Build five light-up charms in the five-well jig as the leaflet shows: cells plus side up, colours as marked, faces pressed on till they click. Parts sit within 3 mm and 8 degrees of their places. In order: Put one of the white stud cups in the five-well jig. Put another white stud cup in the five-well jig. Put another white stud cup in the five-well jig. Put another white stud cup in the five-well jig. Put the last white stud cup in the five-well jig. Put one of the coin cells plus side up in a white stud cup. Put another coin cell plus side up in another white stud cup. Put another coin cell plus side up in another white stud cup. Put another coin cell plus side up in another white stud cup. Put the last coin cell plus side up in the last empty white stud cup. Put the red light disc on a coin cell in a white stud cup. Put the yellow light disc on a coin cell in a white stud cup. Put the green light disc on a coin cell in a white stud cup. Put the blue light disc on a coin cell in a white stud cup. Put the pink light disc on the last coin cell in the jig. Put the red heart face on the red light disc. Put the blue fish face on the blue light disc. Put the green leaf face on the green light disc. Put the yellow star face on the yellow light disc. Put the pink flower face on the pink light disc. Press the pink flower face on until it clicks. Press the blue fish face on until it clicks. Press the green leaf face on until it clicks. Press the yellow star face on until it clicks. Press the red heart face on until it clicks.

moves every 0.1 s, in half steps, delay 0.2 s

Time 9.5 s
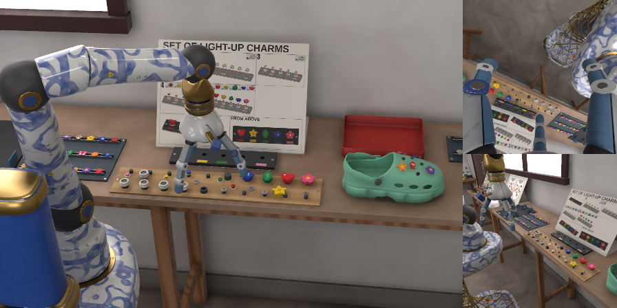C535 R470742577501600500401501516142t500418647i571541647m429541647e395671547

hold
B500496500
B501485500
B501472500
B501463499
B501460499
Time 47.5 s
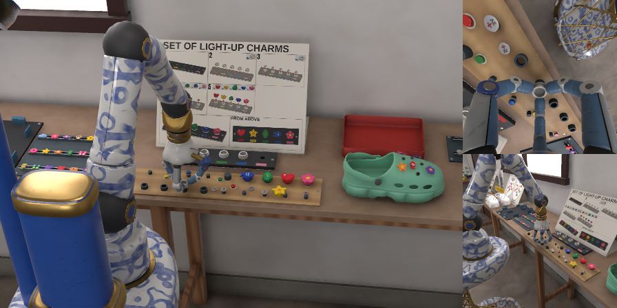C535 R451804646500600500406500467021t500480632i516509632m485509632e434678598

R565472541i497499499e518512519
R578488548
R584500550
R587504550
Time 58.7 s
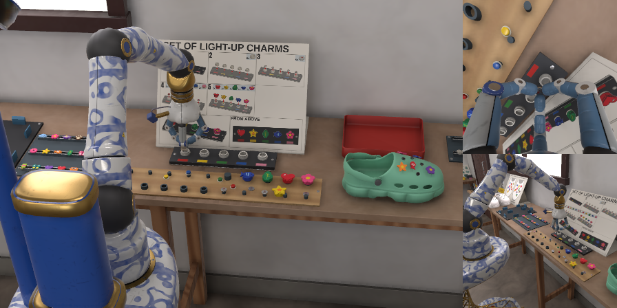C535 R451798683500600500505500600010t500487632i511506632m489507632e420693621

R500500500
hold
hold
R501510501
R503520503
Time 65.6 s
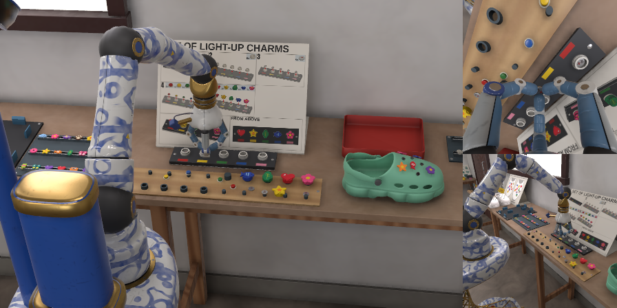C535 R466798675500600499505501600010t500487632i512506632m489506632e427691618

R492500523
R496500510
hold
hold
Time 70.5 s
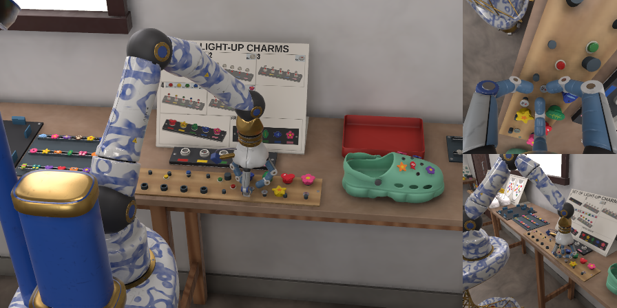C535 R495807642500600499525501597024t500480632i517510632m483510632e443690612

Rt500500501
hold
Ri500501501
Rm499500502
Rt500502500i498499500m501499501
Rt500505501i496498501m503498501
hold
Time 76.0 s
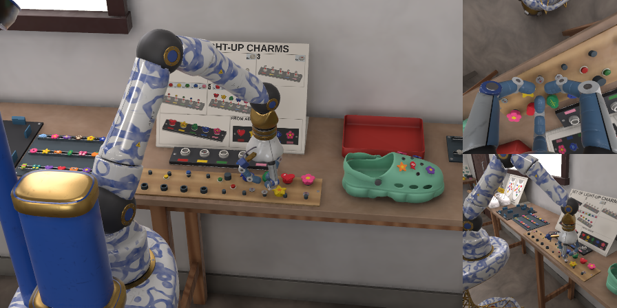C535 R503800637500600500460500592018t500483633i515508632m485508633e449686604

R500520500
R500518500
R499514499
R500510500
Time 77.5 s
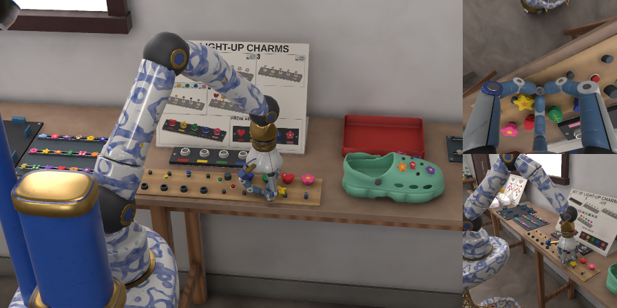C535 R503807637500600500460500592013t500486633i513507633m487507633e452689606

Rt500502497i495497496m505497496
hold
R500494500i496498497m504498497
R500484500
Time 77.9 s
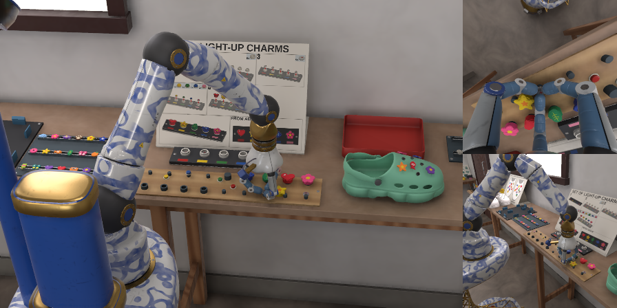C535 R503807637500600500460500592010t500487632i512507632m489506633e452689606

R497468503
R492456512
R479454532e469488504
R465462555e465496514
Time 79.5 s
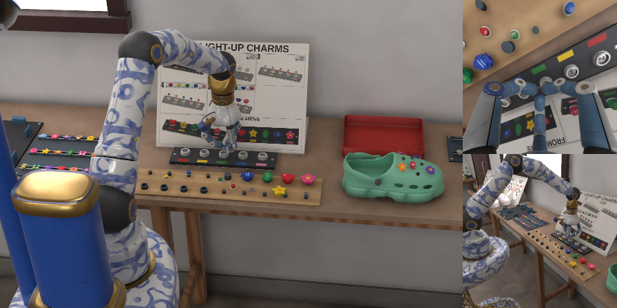C535 R478798678500600500460500592010t500487632i512506632m489506632e436695620

hold
hold
R503510503
R503520506
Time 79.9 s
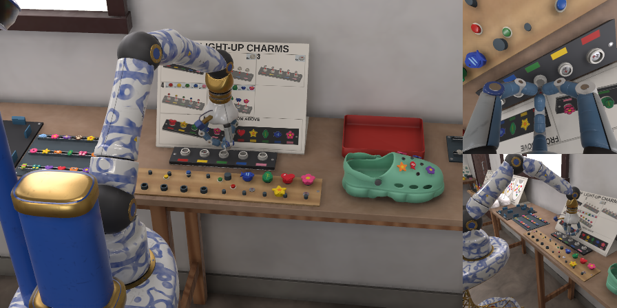C535 R476798680500600500460500592010t500487632i512506632m489506632e436696621

R503526506
R501524501
R500520500
R500514500
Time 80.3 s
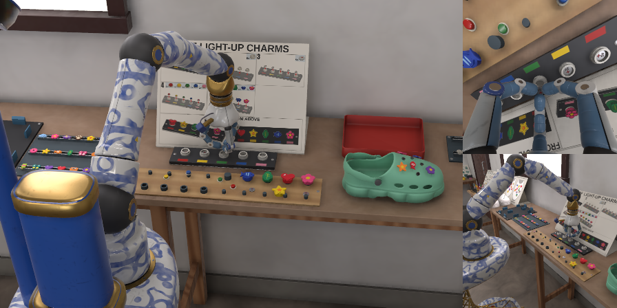C535 R477802681500600500460500592010t500487632i512506632m489506632e437698623

R500508500
hold
hold
hold
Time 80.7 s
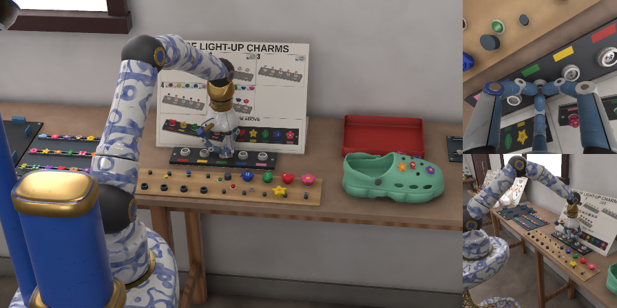C535 R477805681500600500460500592010t500487632i512506632m489506632e437699624

R500500500499500501500t500501500i498499499m502499499
R500500500499498501500t500501500i499500500m501500500
Rt500499500i501501500m499501500
R500498500500500500500t500498500i502501500m498501500
R500492500t500497500i503501500m497501500
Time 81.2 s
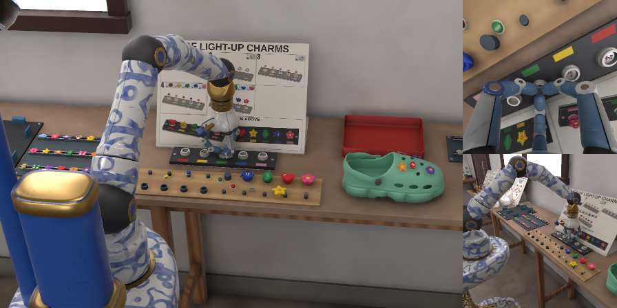C535 R477805681500600500460500592010t500487632i512506632m489506632e438700624

R501482499500502500500t500493500i505503500m494503500
R505470488500506500500t500488501i509506500m490506500
R512462475500510500500
R525468452500520500500t500494500
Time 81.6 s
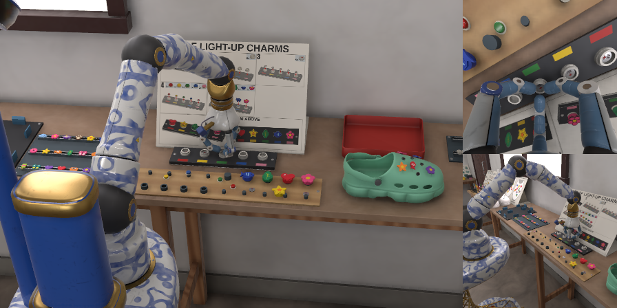C535 R477803681500600500460500592017t500483632i515508632m486508632e437699623

R538482432500528500500
R545494419500534500500
R547502413499536499500e506478473
R547506410497536500500e508482477
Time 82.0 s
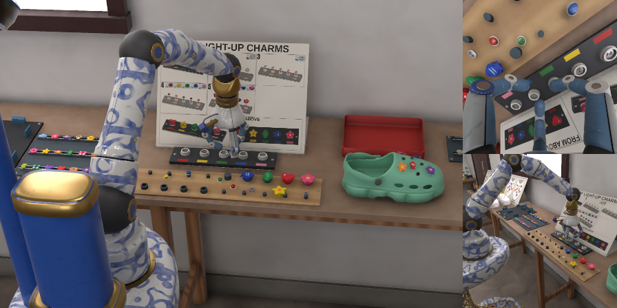C535 R482797671500600500473499596036t500473633i522513632m478513632e438693617

R545508413499536501500
R541506423500532500500
R532504439499524499500
R522502458497516500500
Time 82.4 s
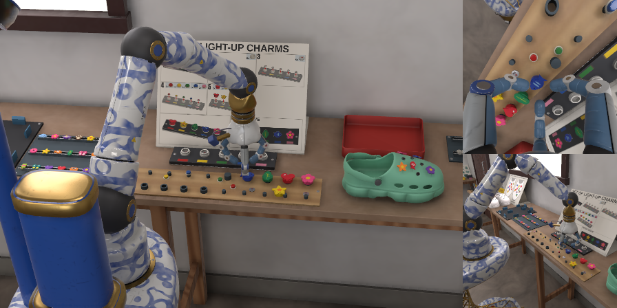C535 R492798653500600501500499600037t500473633i522513632m478513632e440688611

R516500471497512500500
R509500484
R501500496500502500500
hold
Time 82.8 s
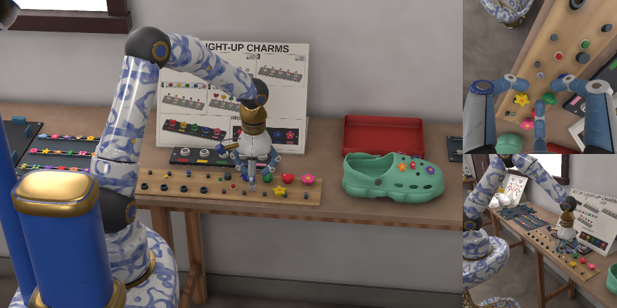C535 R497799642500600500514500599037t500473633i522513632m478513632e443687608

hold
R494504500500506500500t500504500i498499500m502499500
R489510500500512500500t500507500i496498500m504498500
R487520499500514500500
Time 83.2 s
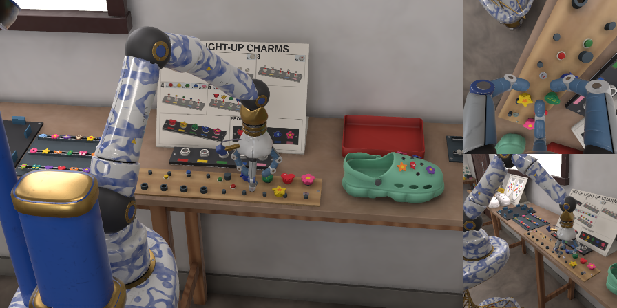C535 R498799642500600500515500599036t500473633i522513632m478513632e443687608

R492530500500512500500t500504500i496497500m504498500
R497534500500508500500t500499499i499499499m501499499
R499530499t500501498i496498498m504498498
R499524499t500499500i500500501m500500501
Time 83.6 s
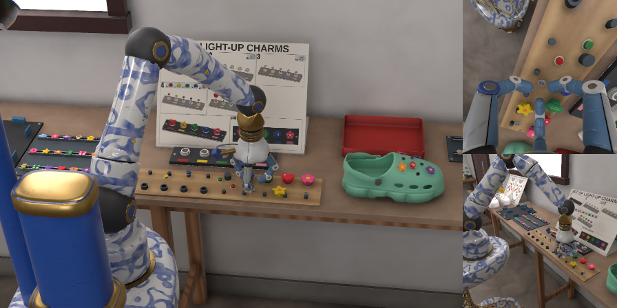C535 R495804642500600500524500597025t500480633i518510632m482511632e442688610

R500520500t500501500i498499499m502499499
R501512501t500501501i500500501m500500501
R500506500t500501500i499499499m501499499
Rt500502499i496498498m504498498
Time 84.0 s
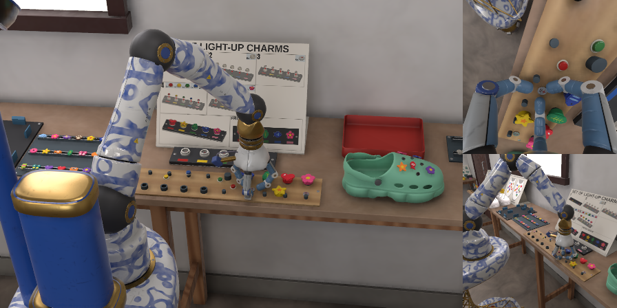C535 R495809642500600500525500597023t500480632i517510632m483510632e444690612

R500502500t500502499i496497498
Rt500502499
Rt500499501i502501502m498501502
Rt500499502
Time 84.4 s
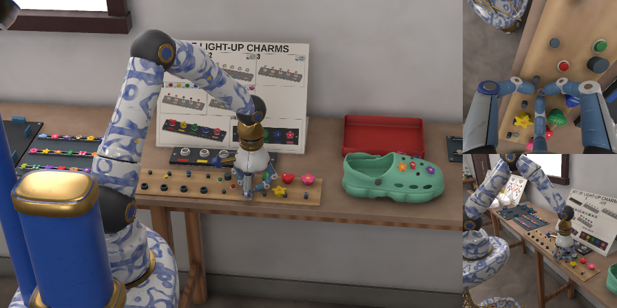C535 R496810642500600500525500597017t500482631i513508630m487508630e445691613

Rt500501502i500500502m500500502
Rt500504501i497499501m502498501
Rt500504501m503498501
Rt500504501i496498501m503498501
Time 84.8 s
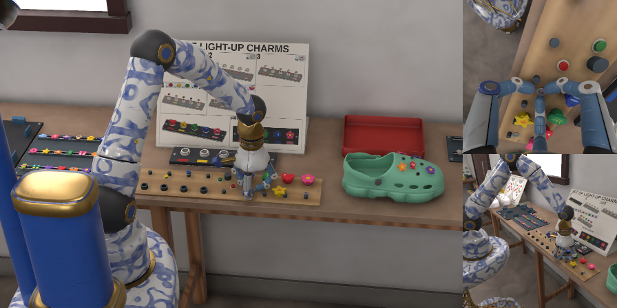C535 R496809642500600500525500597017t500483632i514508632m486508632e445691613

Rt500504501i500500501m499501501
Rt500504500
Rt500500499i498499499m502500499
Rt500501498i495497497m505497497
Ri494496497m506496497
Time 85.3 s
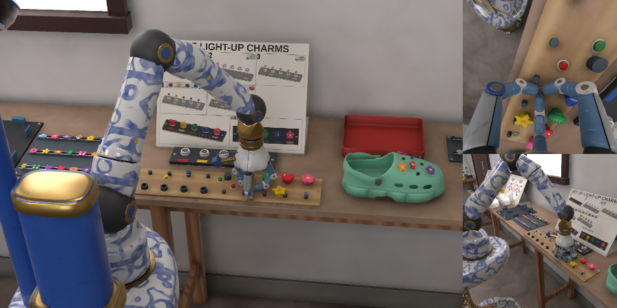C535 R496809642500600500525500597011t500489633i512507633m487507632e445691612

R500496500t500502499i495497497
R499486499m505498498
R499468501i495498497
R498454509t500503498m505498497
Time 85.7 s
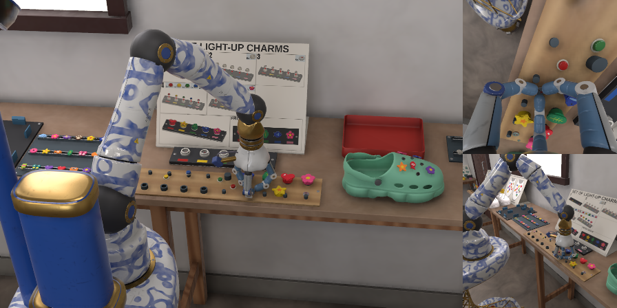C535 R496809642500600500525500597010t500488632i512506632m488506632e444690612

R497448530i495499497
R494450551
R490468573
R488490587
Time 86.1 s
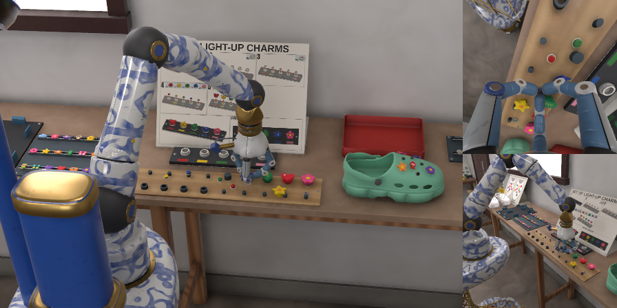C535 R495799646500600501525499597010t500488632i511506632m488507633e441687610

R487504594
R487508591500500500500e492544550
R488508578
R490506564
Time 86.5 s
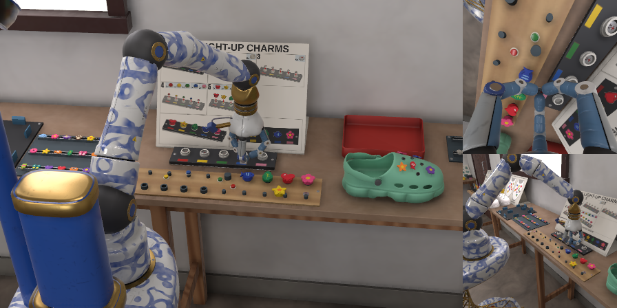C535 R492797664500600500525500597010t500488632i511506632m488507633e440692617

R493502546
R494502530
R496500516
hold
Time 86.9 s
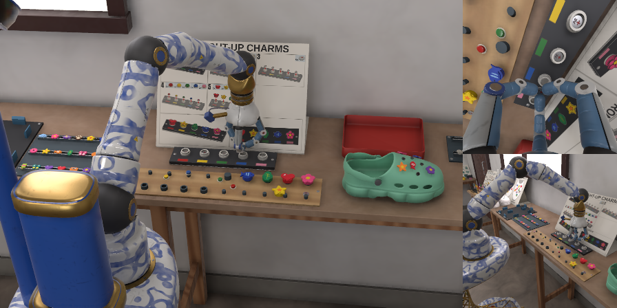C535 R490798677500600499525501597010t500488632i511506632m488507633e439700624

hold
hold
R500512500
R501522501
R501526501
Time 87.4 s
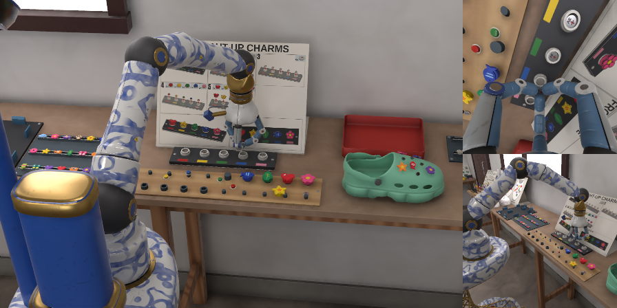C535 R490798678500600500525500597010t500488632i511506632m488507633e439701625

R501522501
R500518500i495499498m505497496
R500514500
R500508500
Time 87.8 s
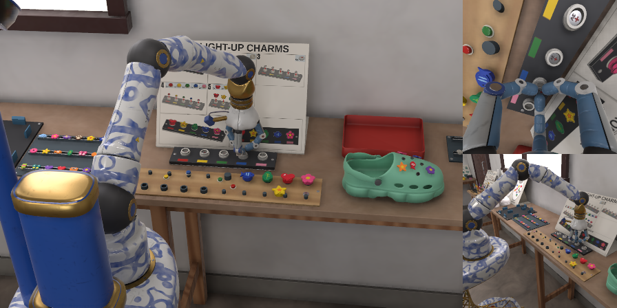C535 R490803679500600500525500597010t500488632i511506632m488507633e440703626

R500504500
hold
hold
Rt500501499i498500499m503498498
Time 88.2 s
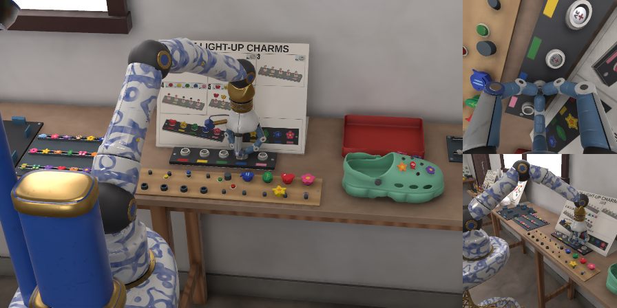C535 R490805679500600500525500597010t500488632i511506632m488506632e440704627

Rt500499500i499500500m501500500
Ri501501500m499501500
R500498500t500498500i502501500m498501500
R500492500t500497500i503502500m497502500
R501482499t500495500i505503500m496503500
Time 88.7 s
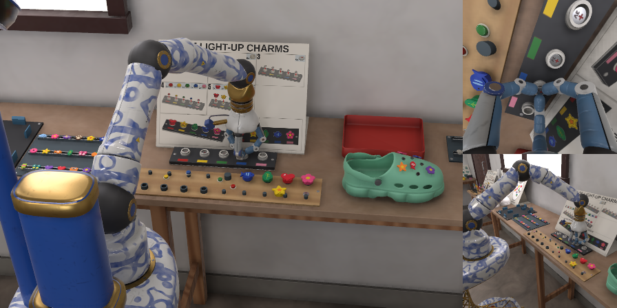C535 R490805679500600500525500597010t500487632i511506632m488506632e440704627

R509468490500496500500t500491500i508504500m493504500
R522462476500490500500i506504500
R542470457500482500500
R560484441500476500500
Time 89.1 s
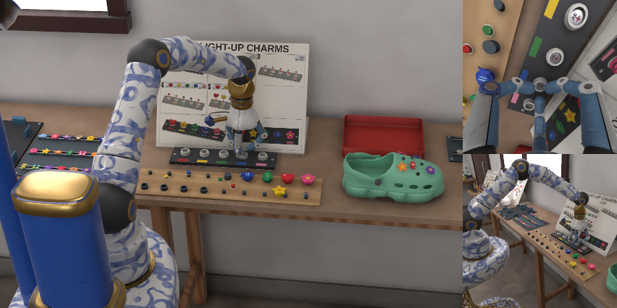C535 R491801678500600500524500597022t500481632i516509632m483509632e440702626

R572494431500472500500
R576500426500470500500
R578504425500468500500
R576506423500468500500
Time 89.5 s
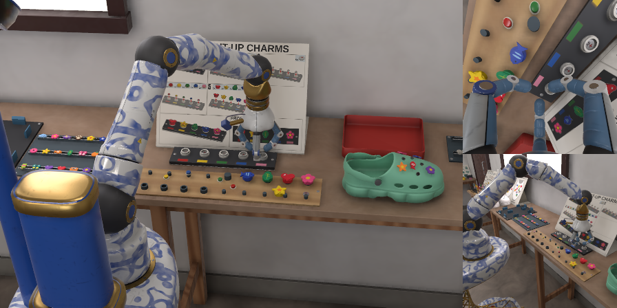C535 R502797666500600500508500600031t500476632i520512632m480511632e447698619

R576506423500470500500
R573504426501470499500
R565504435501474499500e537508477
R553502448500480500500e531510485
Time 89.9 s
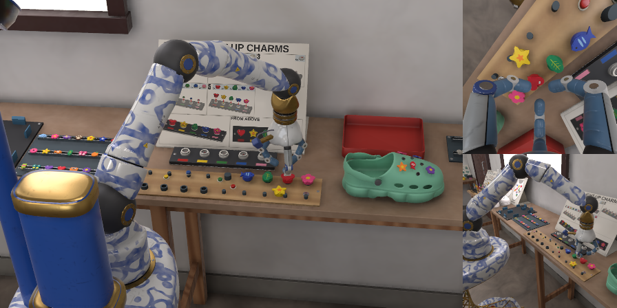C535 R519798650500600500484500599031t500476632i520512632m479511632e458698612

R538502465500486500500
R526500475499490499500
R512500487
hold
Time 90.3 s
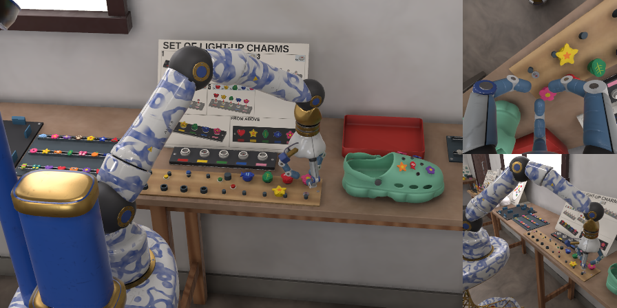C535 R530799639499600500469499595031t500476632i520512632m479511632e465699608

hold
hold
R500508497t500497500i503501500m498502500
R500518494
R501524496501500501500
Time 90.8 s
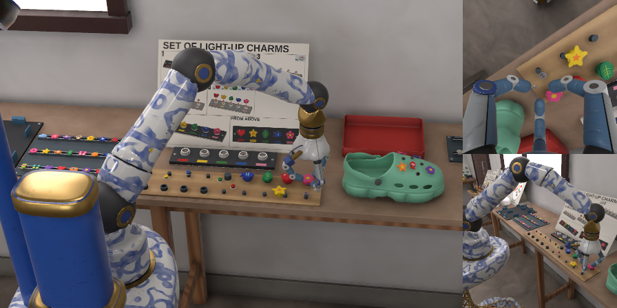C535 R532799637500600500467500594031t500476632i520512632m479511632e466699608

R501524496i501501500
R500528497
R499528499
R500524500
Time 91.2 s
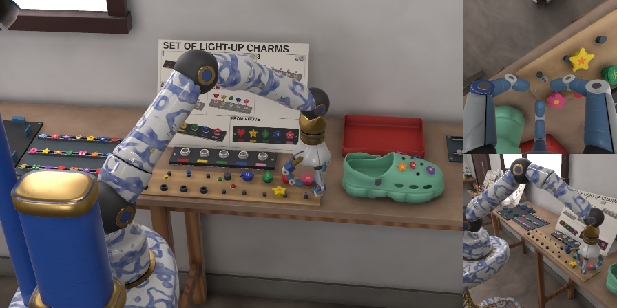C535 R532803636500600500467500594036t500474632i523513633m478513632e467701608

R500518500
R500514500
R500508500
R500504500
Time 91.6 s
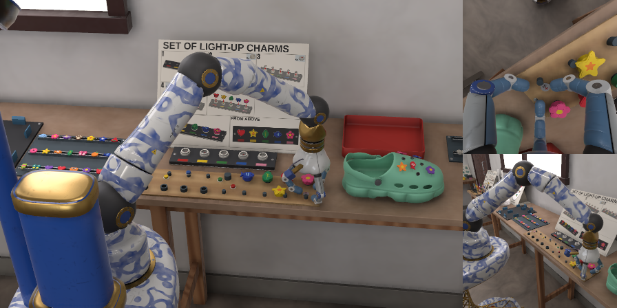C535 R532809636500600500467500594037t500473632i523513633m478513632e469703609

Rt500500501m499500501
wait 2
Rt500505501i496498501m503497501
hold
R500504500500500500500i496497500m504497500
Rt500503500i496497500m504498500
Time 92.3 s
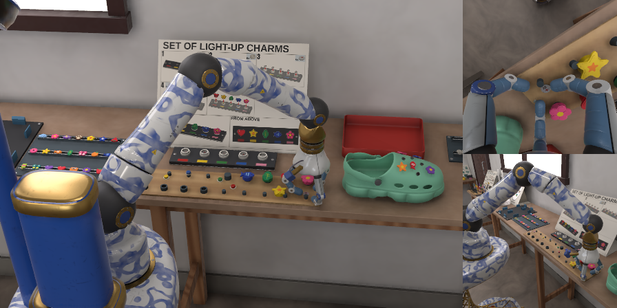C535 R532809636500600500467500594035t500475632i522513632m478513632e469704609

Ri496497500m504498500
R499504501t500503500i496498500m504498500
Rt500503500i496498500m504498500
Rt500503501i496498501m504498501
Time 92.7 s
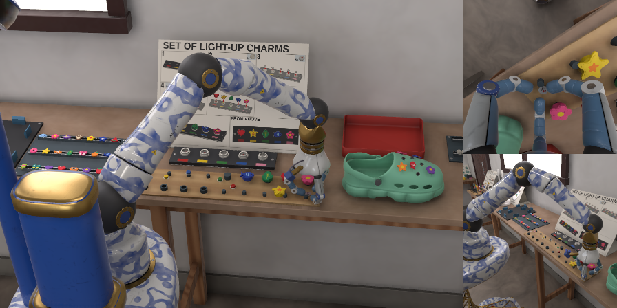C535 R532809636500600500467500594024t500480632i517510632m483510632e469704609

Rt500503501i496498501m504498501
Rt500503501i496498501m504498501
Rt500504500i496498500m504498500
Rt500504500i499500500m500501500
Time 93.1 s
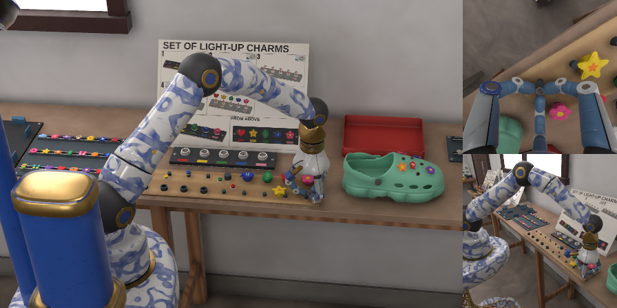C535 R532809636500600500467500594014t500484632i512507633m487507632e469704609

Rt500500499i498499499m502499499
Rt500502498i495497497m504497497
R500500500i495497496m505497496
R500492500i495497497m505497497
R499478501i495498497
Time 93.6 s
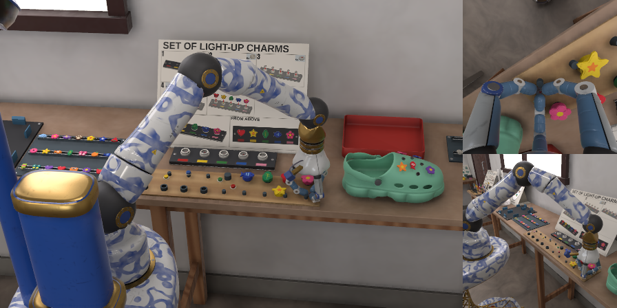C535 R532809636500600500467500594011t500486632i511506632m489506632e469703609

R497460503
R489448515
R473444535
R458458557
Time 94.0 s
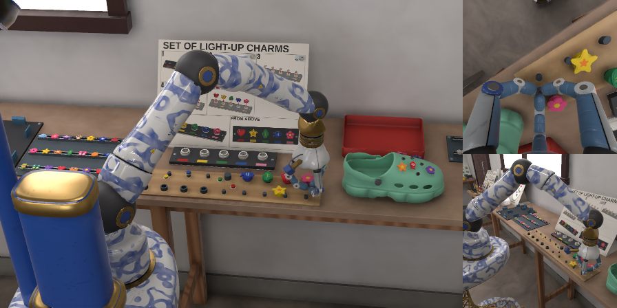C535 R532803636500600500467500594010t500485632i511506632m489506632e467701608

R448480571
R444496579
R442502580
R441506579
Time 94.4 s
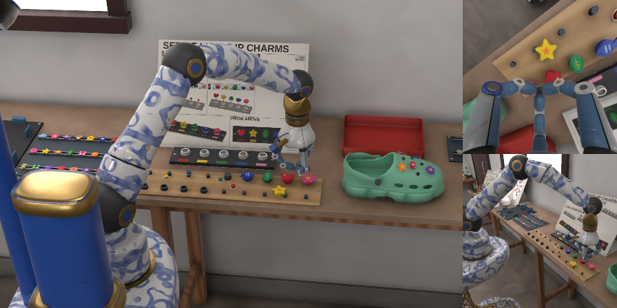C535 R522796649500600500467500594010t500485632i511506632m489506632e461698610

R441508579
R446506573
R454504561
R465502547
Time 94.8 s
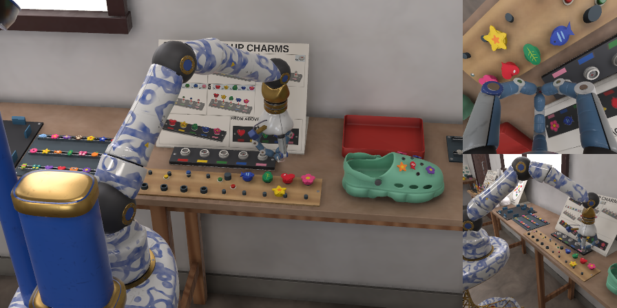C535 R510798666500600500467500594010t500485632i511506632m489506632e455700617

R476502532
R487500518
R495500509
hold
